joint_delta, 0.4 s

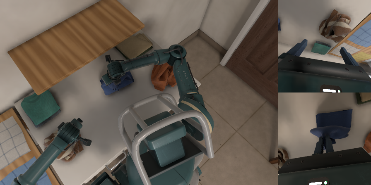R joints 90 37 -83 107 73 -93 76, 494 -133 929, 31 -5 -95, -12 -99 1, 9. L joints 112 56 -94 134 -96 90 -94, 394 198 988, 41 6 -91, -14 99 0, 110. Torso joints 317. Base. Camera 7 129 1891, 31 -30 -90, -68 -73 1

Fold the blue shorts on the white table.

R500490476453477538475496 L501500501499502501499500 T499 B500500500
